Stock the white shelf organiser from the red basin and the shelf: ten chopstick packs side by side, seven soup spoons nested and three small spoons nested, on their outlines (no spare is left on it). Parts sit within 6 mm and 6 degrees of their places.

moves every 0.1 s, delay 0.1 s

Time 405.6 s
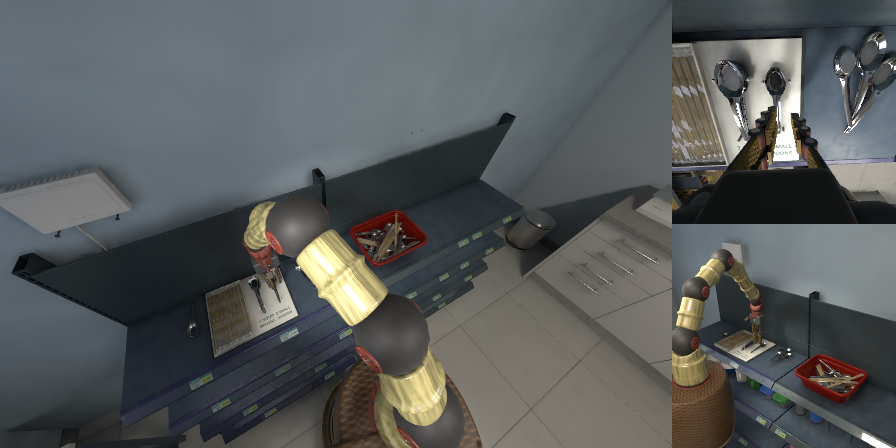C549 R440718363501600496589501545025e490573312

R542500542497515514500
R543501545498515514500
R542502542498515513500
R539502539499514513500
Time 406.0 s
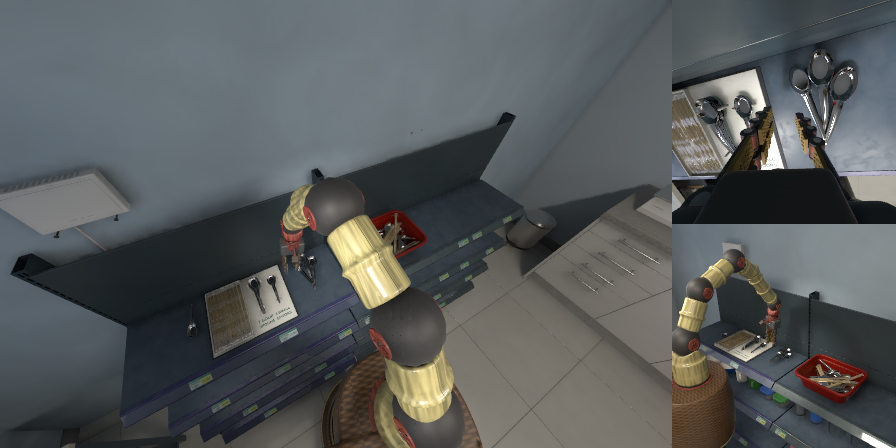C549 R456720380480598494595521525037e505574322

R533502533499512512500
R527504527499510509500
R517507517500506505500
R509511507500502502500
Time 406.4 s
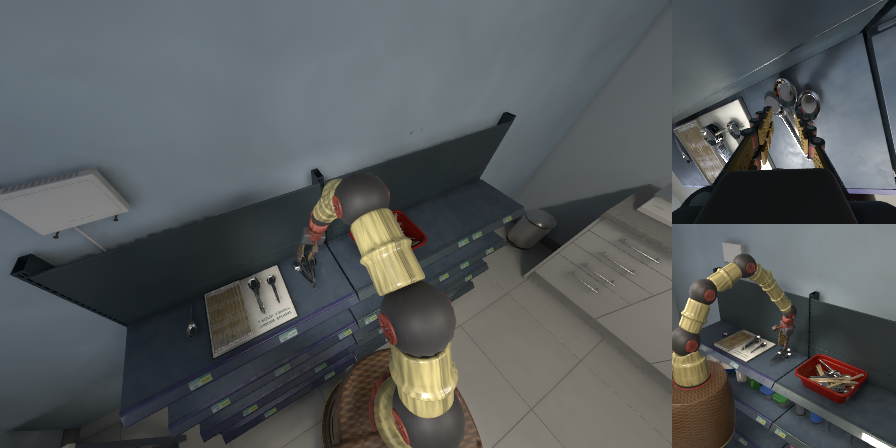C549 R466722392466594496593534511037e515578330

R504507501
R502502499
hold
hold
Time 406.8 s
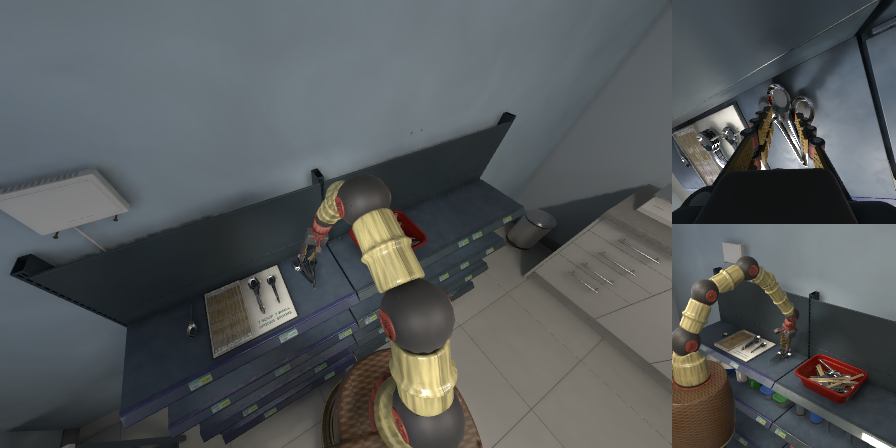C549 R467724393466594496593534511037e516580331

hold
hold
hold
R501505499
R502512500501501500500
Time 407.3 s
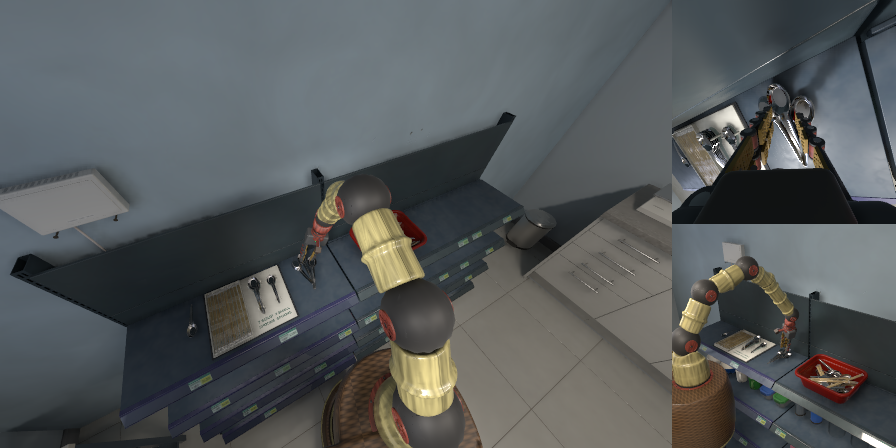C549 R467725393466594496593534511037e516580331

R503517500
R505514501
R510509500500504500500
R514502501500507500500
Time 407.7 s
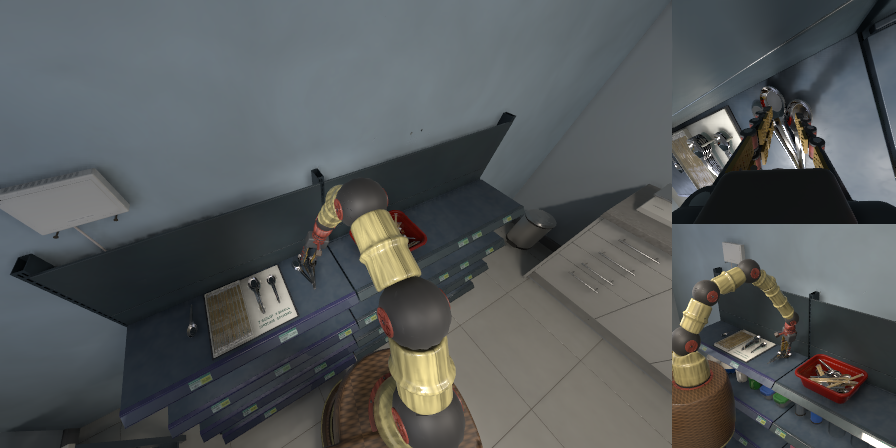C549 R468731393466594497593534510037e516584333

R517498501500508501500
R518497501500508501500
R518498500500508500500
R517499500500508499500
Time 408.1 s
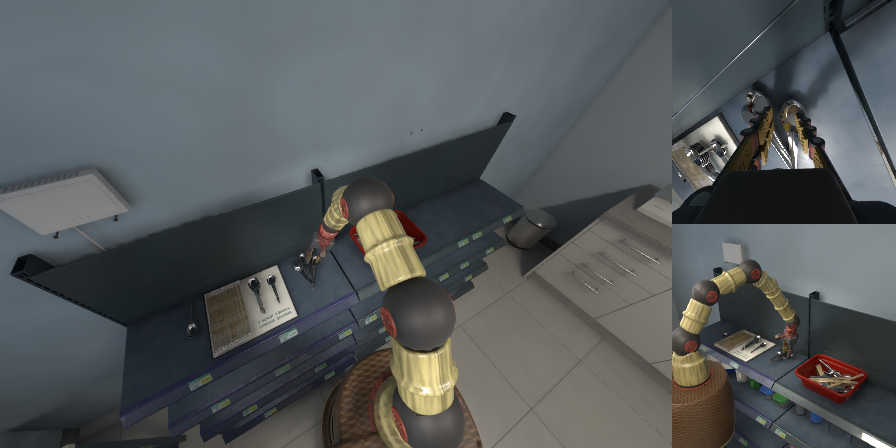C549 R475732394465594500594535499037e520583333

R517499499500507500500
R516498498500507500500
R512491497500505500500
R506484497501503499500
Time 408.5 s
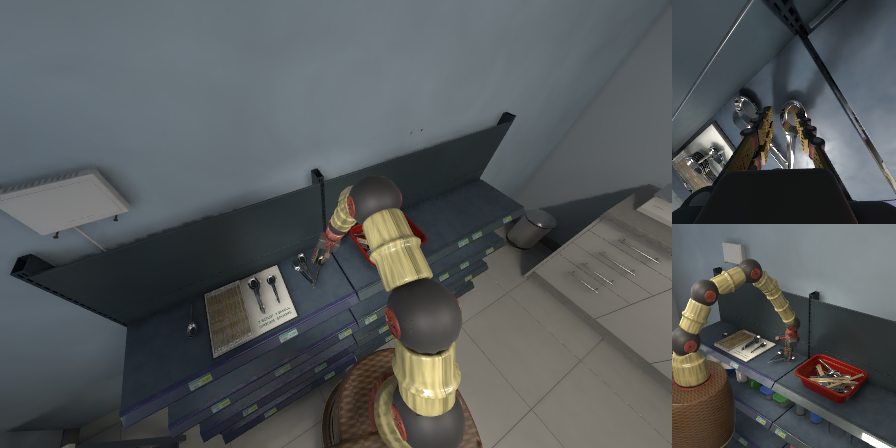C549 R481732394466594504593535489037e523580332

R502483493501502496500
R500487486500501492500
R498490478500502487500
R498493472500502484500
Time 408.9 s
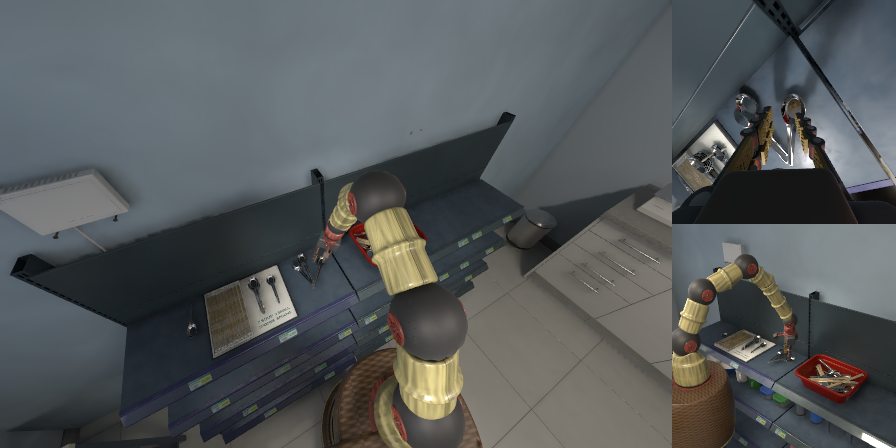C549 R481726390473596506595527486037e519573327

R497493471501502484500
R498492474501502485500
R500493480500502488500
R501495487500501491500
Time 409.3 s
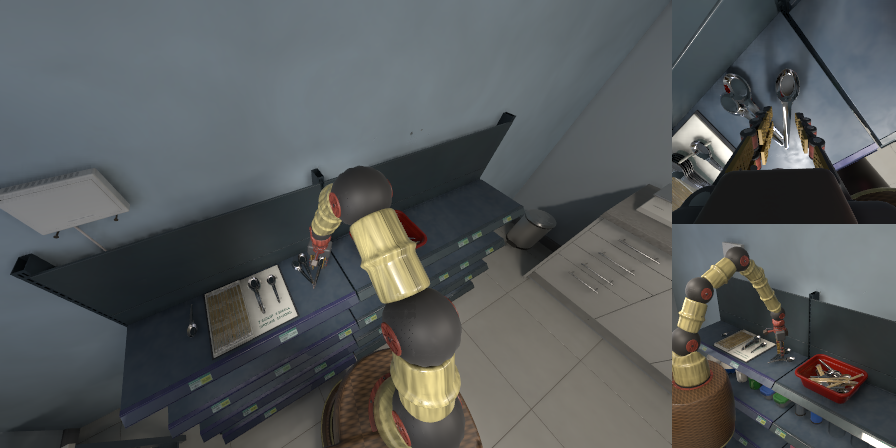C549 R481723380495600508598506484037e511568320

R502498493
hold
hold
hold
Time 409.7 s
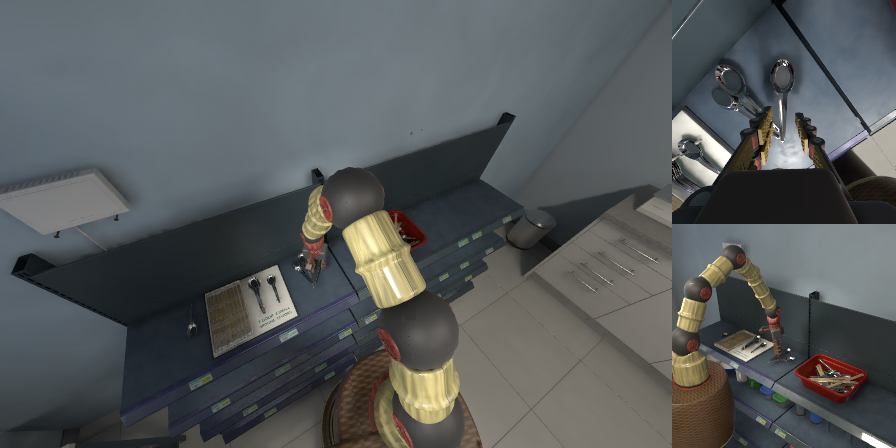C549 R481723377501600508599501483037e509568319

hold
R500505499500502498489
R498513499501504496500
R498519500501504497500
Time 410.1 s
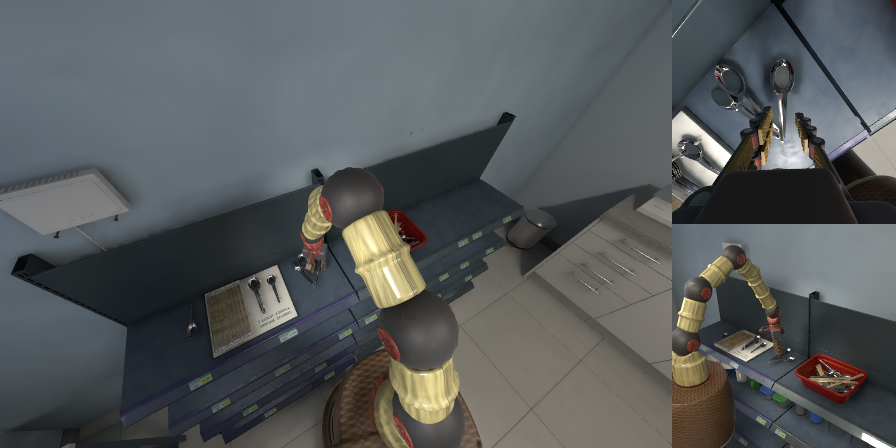C549 R480725377503600507598499481037e507570321

R499519500500503499500
R501515500500501500500
R503510500
hold
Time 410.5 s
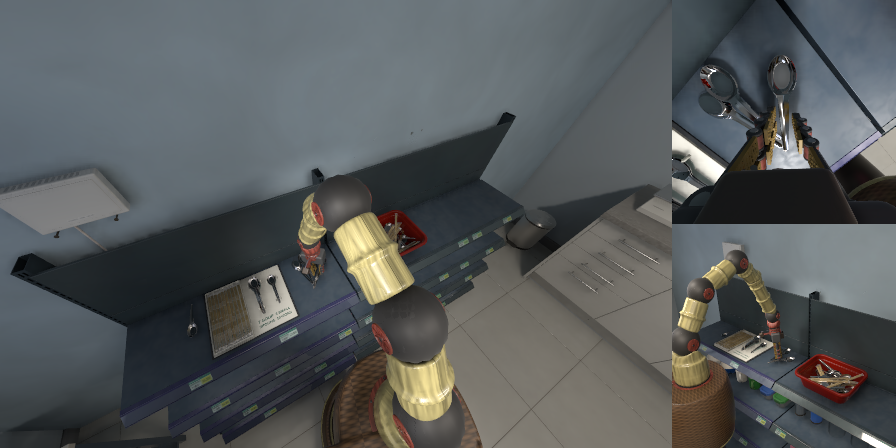C549 R480733378506600507597496478026e505575323

hold
hold
R500499499500500500486
hold
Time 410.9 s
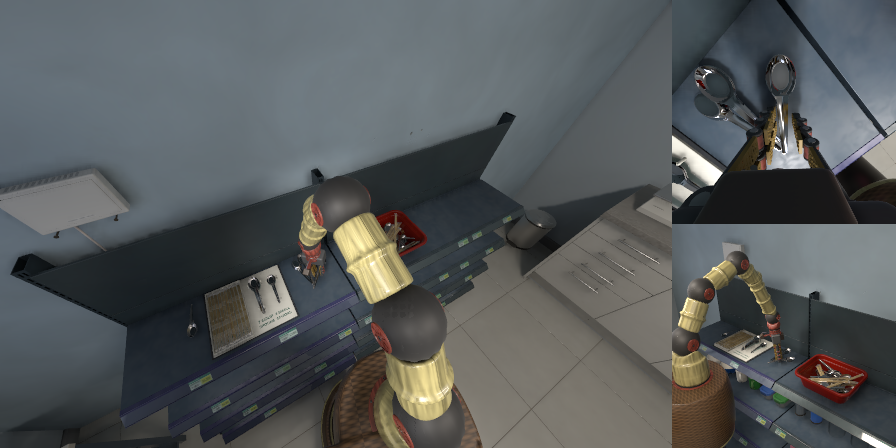C549 R480733378505600508598497478026e504575324

hold
hold
hold
hold
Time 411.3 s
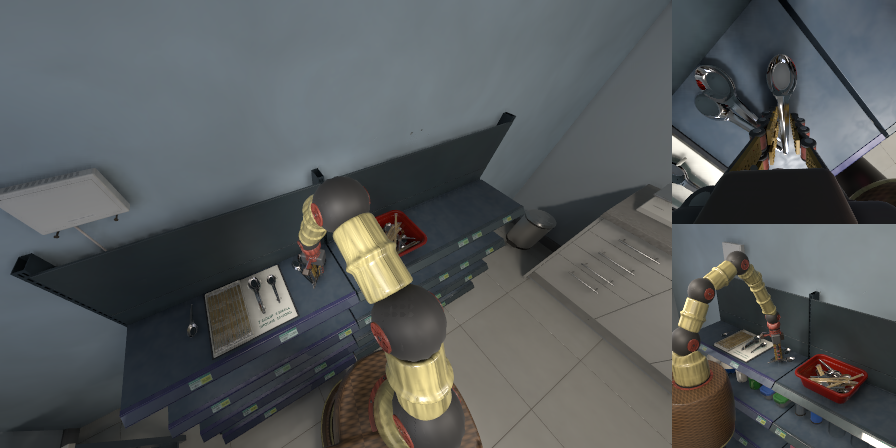C549 R480734378505600508597496478016e505575324

hold
R502499499500500500495
R501499499500500500504
hold
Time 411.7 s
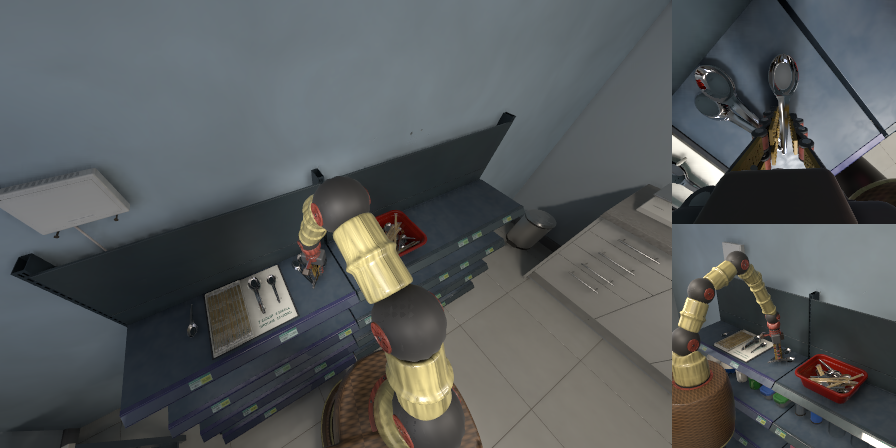C549 R480733378505600508597496478015e504575324

hold
R502495499
R502491499
R500486498
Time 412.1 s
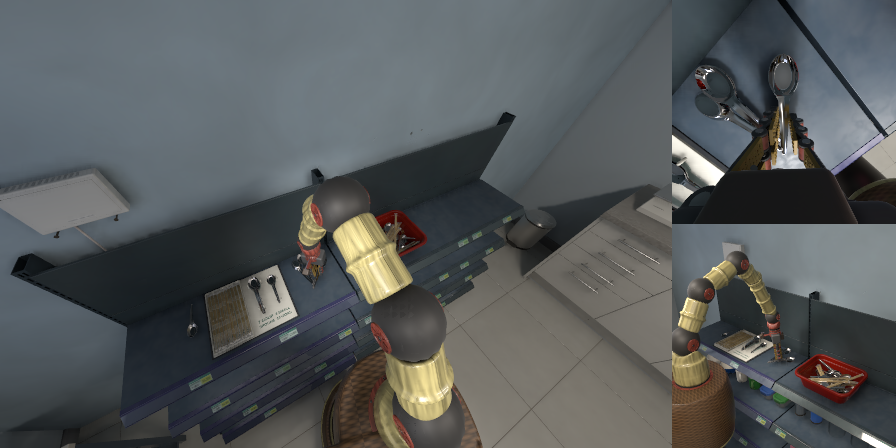C549 R480733378505600508597496478015e505574323

R499485497
R498485497
R498487497
R499490498
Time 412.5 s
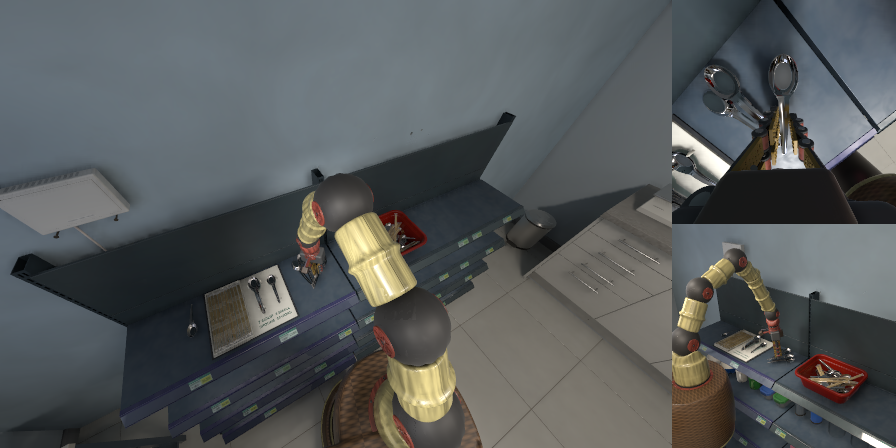C549 R479727377505600508598496478015e505571320

hold
hold
hold
hold
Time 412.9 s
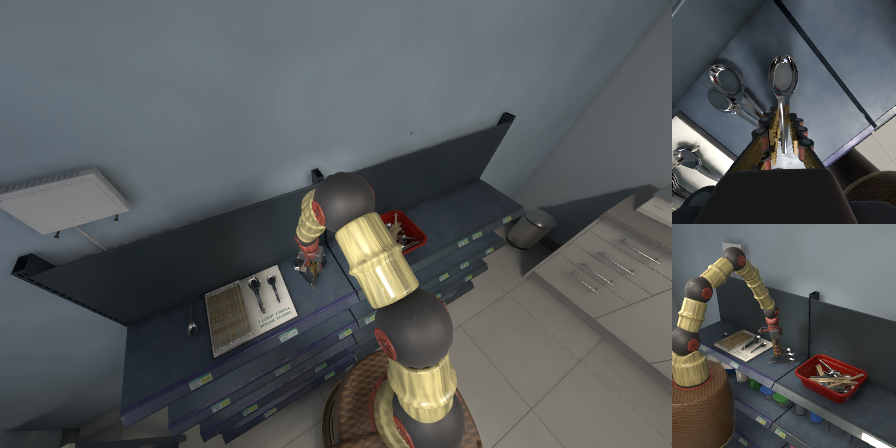C549 R479726377505600508597496478015e506570320

R497491497501498500500
R491482494501496500500
R481476489501491500500
R471477484501487500500
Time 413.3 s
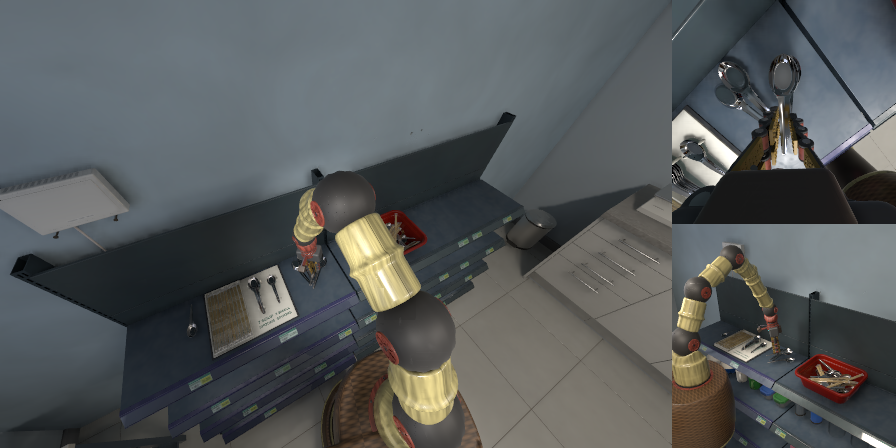C549 R474720374505599509599497485015e505567315

R459483479501481500500
R449490476502477501500
R444494473502475501500
R443494473502475502500
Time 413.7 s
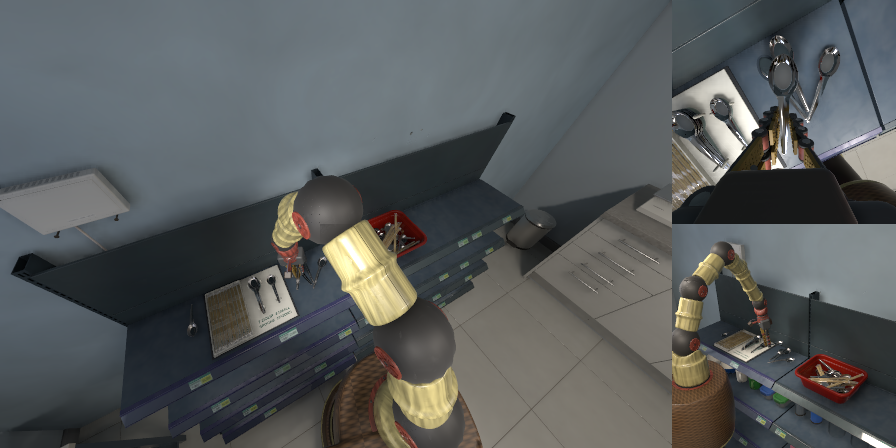C549 R454716365502599513599496515015e497565307

R448494474502476502500
R454496477502478502500
R464499481501483501500
R472502486500488501500
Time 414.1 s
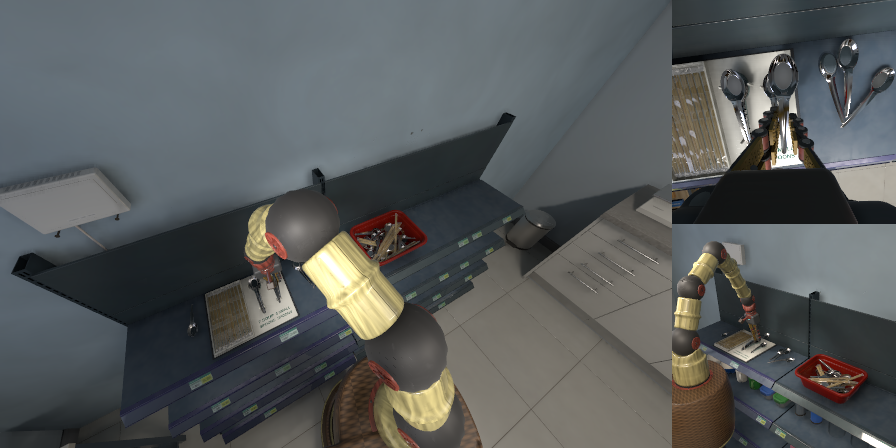C549 R435715356496599515589496545015e489566301

R480506489500494501500
R484509491
R487509492
R489508493
